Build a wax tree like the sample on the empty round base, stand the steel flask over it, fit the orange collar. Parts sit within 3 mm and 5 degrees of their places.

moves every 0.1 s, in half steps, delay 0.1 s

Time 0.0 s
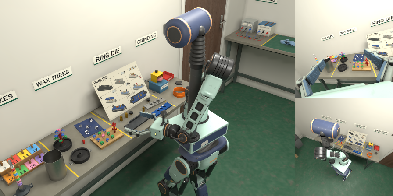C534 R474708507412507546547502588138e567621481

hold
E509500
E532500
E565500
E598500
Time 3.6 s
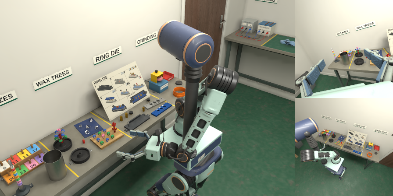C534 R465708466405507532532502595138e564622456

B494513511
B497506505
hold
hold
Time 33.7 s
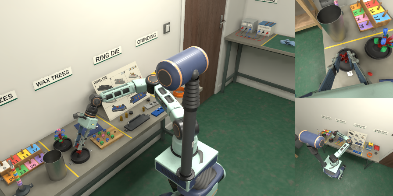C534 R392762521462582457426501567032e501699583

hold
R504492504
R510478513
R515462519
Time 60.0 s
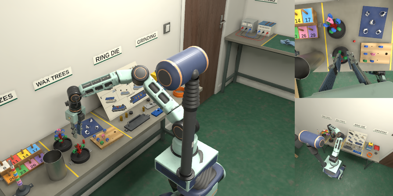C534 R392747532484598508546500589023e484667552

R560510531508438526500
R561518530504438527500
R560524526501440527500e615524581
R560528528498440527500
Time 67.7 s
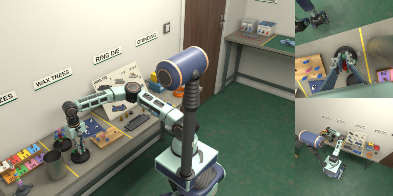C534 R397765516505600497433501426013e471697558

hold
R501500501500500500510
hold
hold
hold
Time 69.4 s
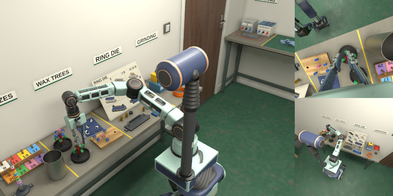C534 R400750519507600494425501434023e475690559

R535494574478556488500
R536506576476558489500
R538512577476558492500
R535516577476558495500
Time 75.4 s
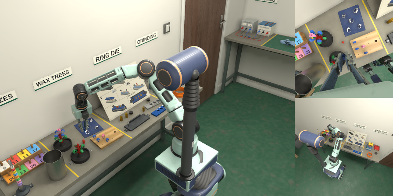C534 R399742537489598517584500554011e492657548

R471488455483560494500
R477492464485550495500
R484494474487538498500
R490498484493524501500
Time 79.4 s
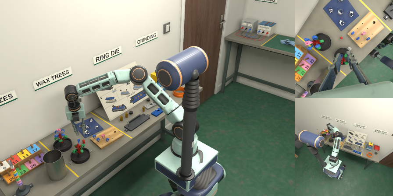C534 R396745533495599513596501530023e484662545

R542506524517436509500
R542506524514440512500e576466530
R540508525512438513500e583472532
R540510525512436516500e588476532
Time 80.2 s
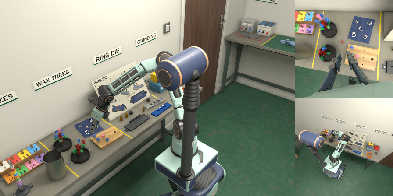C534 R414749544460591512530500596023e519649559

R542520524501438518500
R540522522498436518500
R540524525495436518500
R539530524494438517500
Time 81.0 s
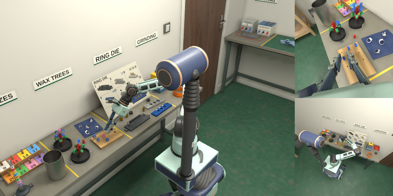C534 R431760552447576462441500581023e555700592

R504526499499488501500
R500516497
R500508500500498500500
hold
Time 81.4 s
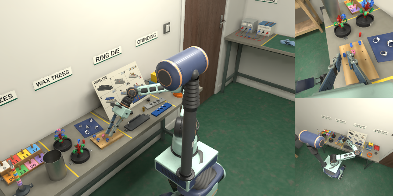C534 R433766552450573453432500573023e555711594

hold
hold
hold
R496516496
R492532491
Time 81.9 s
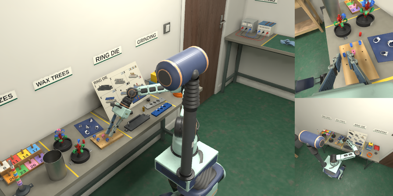C534 R433766553451573453431500573023e555711594

R488536487500498500500
R486530486
R486522488
R490514493
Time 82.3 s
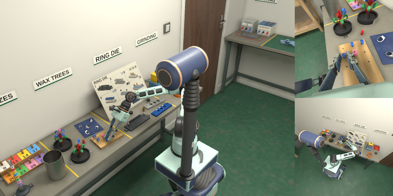C534 R430773550451573452430500572023e551714595

R496508496
hold
hold
hold
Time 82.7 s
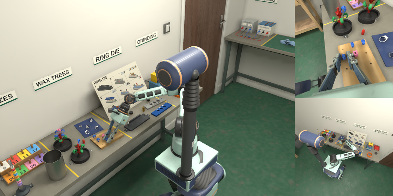C534 R429775549451573452431500572023e550715595

hold
R500500500500500500487
hold
hold
hold
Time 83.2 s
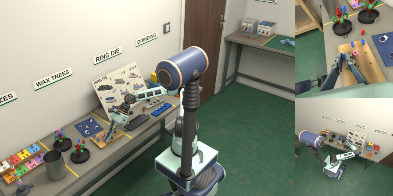C534 R429775549451573453431500572011e550715595

hold
hold
R500490500
R501480499
R501474499
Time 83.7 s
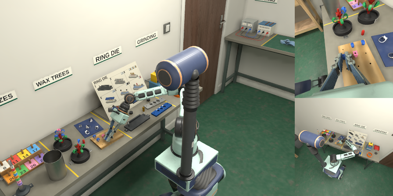C534 R429774549451573453431500572011e550714595

R497470497501498499500
R488454490504492496500
R475436480510484490500
R457428466517474486500
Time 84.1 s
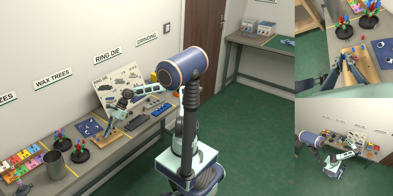C534 R428765547455576453428500569011e548709595

R442426453525464482500
R436432445529458481500
R432436443530456482500
R432448443533458485500
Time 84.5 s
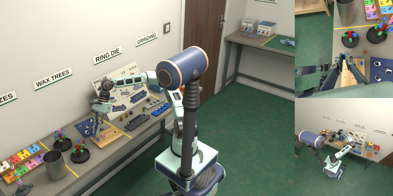C534 R415749537479589459411500546011e520693589

R429452443536456488500
R429460443537454492500
R432470446537456495500
R442484453531464498500
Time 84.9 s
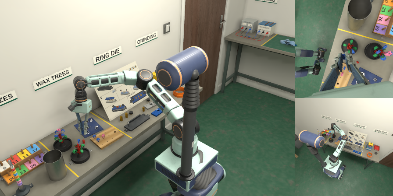C534 R400739525498598480401500513011e488683569

R457500466523474501500
R474510484516484502500
R487514493507492502500
R497510500
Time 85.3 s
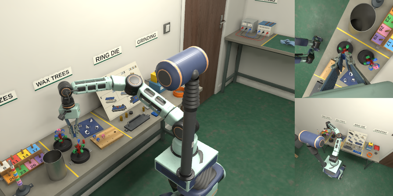C534 R392739519501600495400501495011e474681552

hold
hold
hold
hold
R500510483
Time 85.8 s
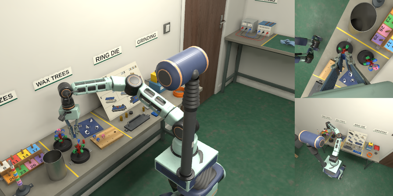C534 R391740519501600495400500495011e473681552

R501522466
R501540458501500499500
R501550466e486524497
R500550483500502500500
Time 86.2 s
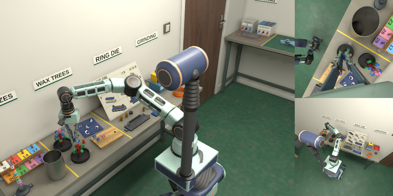C534 R392744513501600495400501495011e472683550

R500540500500502500500
R500524508
R500516511
R500512511
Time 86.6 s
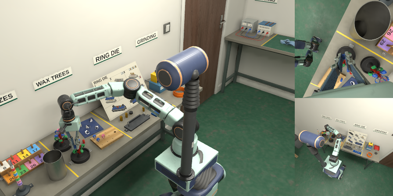C534 R392753511501600496400501496011e471687552

R500512508
R500510508
R500508508
R500506506
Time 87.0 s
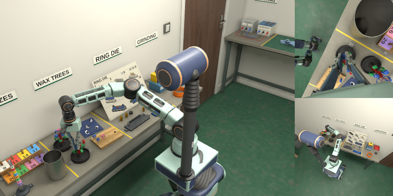C534 R392756514501600496400501496011e471688553

hold
hold
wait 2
R500500500500500500512
hold
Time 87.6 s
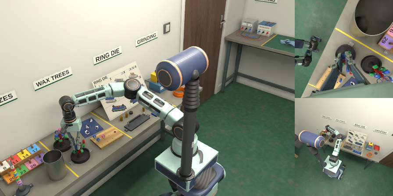C534 R392757514501600496400501496011e471688553

hold
hold
R500488497
R500470494
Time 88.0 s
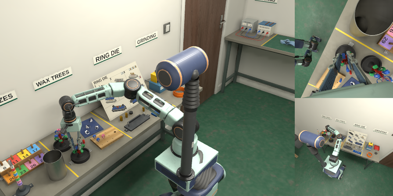C534 R392757514501600496400501496023e471688553

R500454492
R500444492
R510444507494508500500
R525444535484520501500
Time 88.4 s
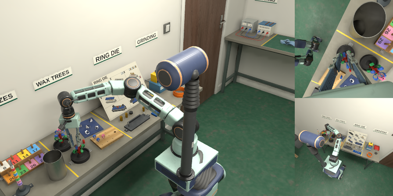C534 R392748513501600496400501496023e471684551

R538462560474532502500
R548494573466540505500
R549522578463542508500
R552536581464544509500e617548609
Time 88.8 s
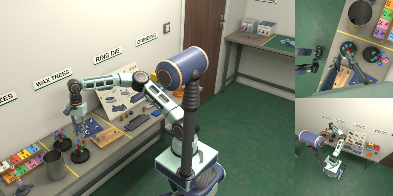C534 R399740524496598479402499517023e485682566

R549544578464544512500
R548550576466542513500
R543556572468540516500
R541564572473540518500
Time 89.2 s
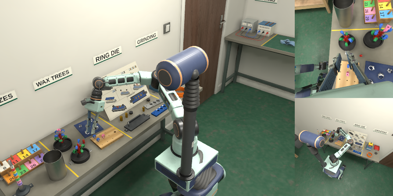C534 R410749540477588458413500548023e512694587

R537562562478536518500
R523552542484526515500
R512542524490516510500
R504530513496508504500
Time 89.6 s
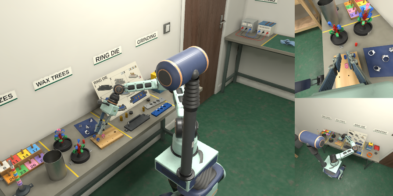C534 R417762553454575453428499570023e537709595

R501516501
hold
R500502500
hold
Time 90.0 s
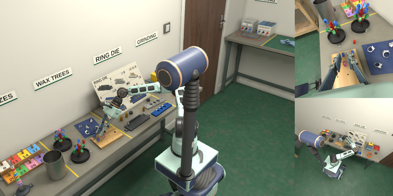C534 R418767554450573453431500572023e540712595

hold
hold
R499514493
R496528484
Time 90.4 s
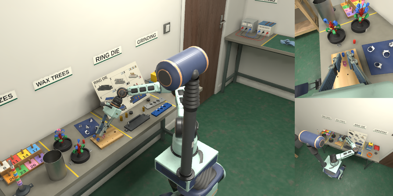C534 R418767554451573453431499572023e540712595

R491534481
R486530483
R488522487
R490514493
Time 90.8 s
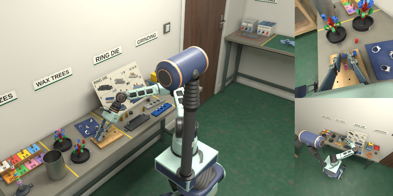C534 R416774550451573453431500572023e537714595

hold
R499502499
hold
hold
hold
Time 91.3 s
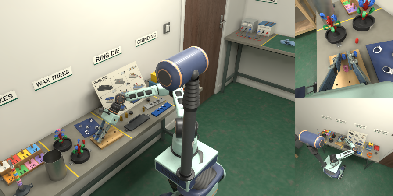C534 R415775550451573453431500572023e536715595

R500500500500500500487
hold
hold
hold
hold
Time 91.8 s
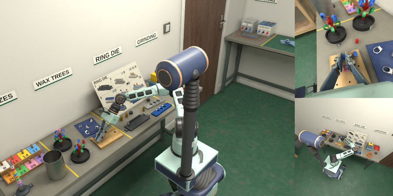C534 R415775550451573453431500572011e536715595

hold
R500490500
R501480499
R501474499
R499472499500502500500
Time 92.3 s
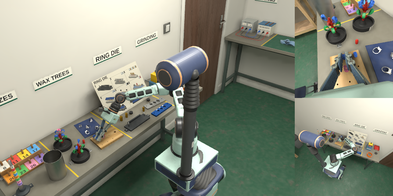C534 R415773550451573453431500572011e536714595

R493456493502506496500
R483436483506512492500
R471420470513520485500
R461416459516528476500
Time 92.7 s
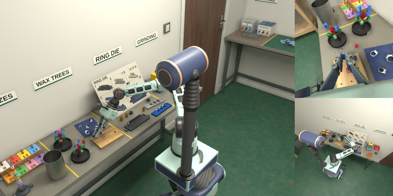C534 R413763548451576457435500576011e534704594

R452414449519534471500
R449422446519536468500
R448432445516538465500
R448442445512540464500
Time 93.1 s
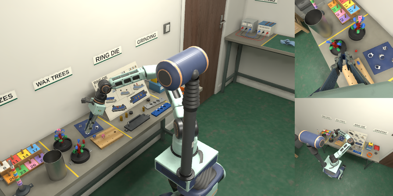C534 R403745538461590480455500589011e514673578

R445454442511542462500e368476391
R448472445509540463500e370508392
R459500454506532469500
R473524468505522479500
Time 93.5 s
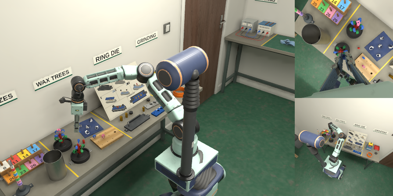C534 R392735526485599497484501599011e486667555

R486528486502510490500
R496522496
R500512500
hold
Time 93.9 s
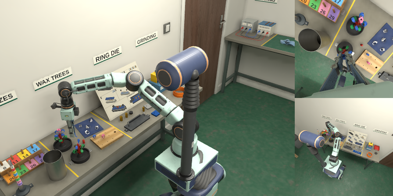C534 R388739522495600500495500600011e476672546

hold
hold
hold
R483510500
R468522498
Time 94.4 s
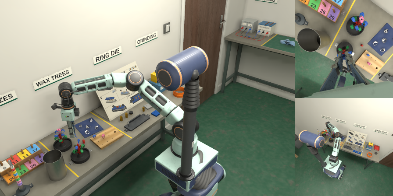C534 R388740522495600500494500600011e476672547

R463542496501502499500
R470554498
R484550498
R501536501
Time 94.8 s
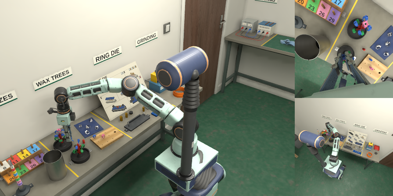C534 R381748521496600500495500600011e469679543

R511522500
R511514500
R508512500
R508510500
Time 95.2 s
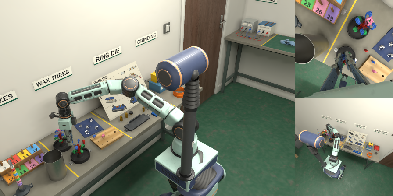C534 R382754521495600500495500600011e470680545

R508510500
R508508500
R506506500
hold
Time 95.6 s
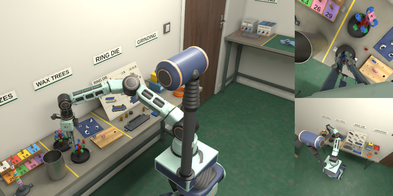C534 R384756521495600500495500600011e471680547

hold
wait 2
R500500500500500500512
hold
hold
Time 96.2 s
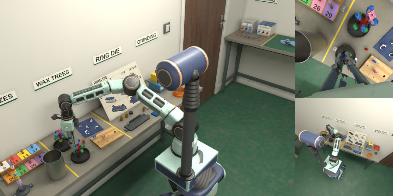C534 R384756521495600500495500600011e471679547

hold
hold
hold
R499490499
R496470498
